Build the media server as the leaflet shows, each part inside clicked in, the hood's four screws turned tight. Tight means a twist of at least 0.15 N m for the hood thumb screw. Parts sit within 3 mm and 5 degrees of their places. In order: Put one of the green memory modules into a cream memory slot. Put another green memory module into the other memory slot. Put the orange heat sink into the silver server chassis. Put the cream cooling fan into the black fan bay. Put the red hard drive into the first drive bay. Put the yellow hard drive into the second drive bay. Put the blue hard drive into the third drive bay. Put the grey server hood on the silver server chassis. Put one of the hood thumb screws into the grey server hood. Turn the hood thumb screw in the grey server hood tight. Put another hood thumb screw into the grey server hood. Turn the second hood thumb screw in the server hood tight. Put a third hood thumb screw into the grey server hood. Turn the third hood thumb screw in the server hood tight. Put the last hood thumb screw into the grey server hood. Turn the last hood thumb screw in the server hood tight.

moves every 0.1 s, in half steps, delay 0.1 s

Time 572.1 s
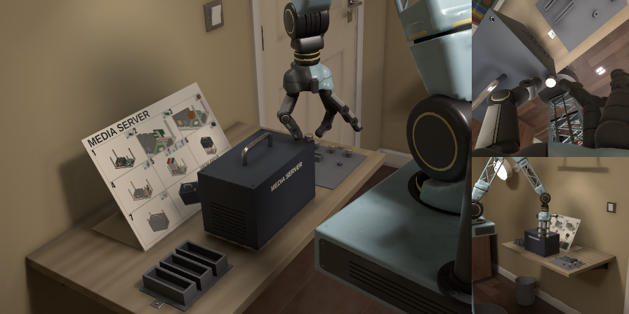C528 R533649562500600500597500525032t500472676i530616664m500527678r470617663e554488495

R500498498500402500500r500505496
R500500500500404502500
R502500500500404502500i500501499e540502515
R502500500500402502500
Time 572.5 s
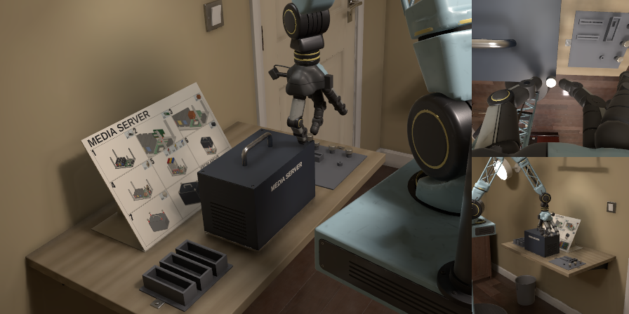C528 R533649562500600500554500584032t500471676i530624657m500527678r470624658e560487498

R500500500500402500500
R500500500500402500500
R500500500500402502500
R502500500500404502500
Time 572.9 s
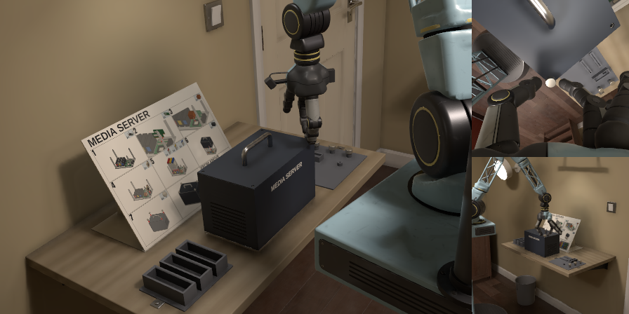C528 R533648562501600500491500600032t500471676i530624657m500527678r470624658e568488500

R500500500500404500500e539508517
R498500500500402500500
R500500502500414502500
R502500502500452502500
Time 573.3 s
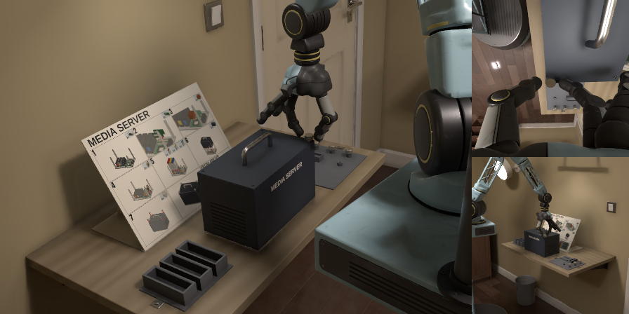C528 R533649562500600500426500567032t500471676i530624657m500527678r470624658e576489504

R500500500
hold
hold
R502502500500500500500t500502500m500498500
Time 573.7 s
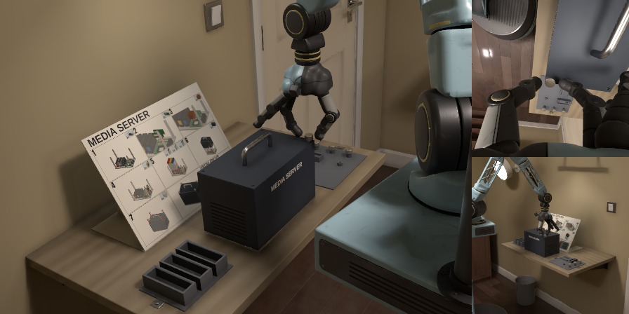C528 R533648562500600500413500549032t500471676i530624657m500527678r470624658e579490505

R500504500t500504500m500496500
Rm500496500
R500502500t500504500m500496500
Rt500504500m500496500
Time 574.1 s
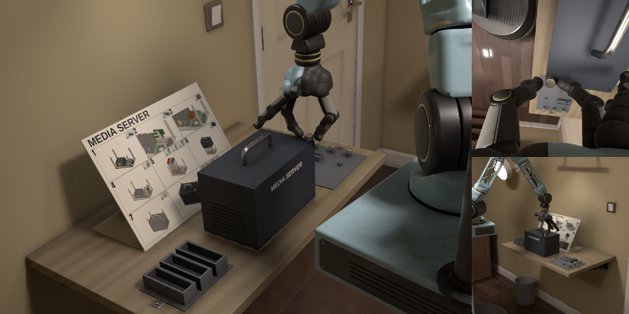C528 R533649562500600500413500549025t500475676i530624657m500523678r470624658e579490505

Rt500504500m500496500
R500500500500502500500t500504500m500496500
R500500500500508500500t500501500m500496500
R500500500500524500500t500504498i500498502m500493497r500499500
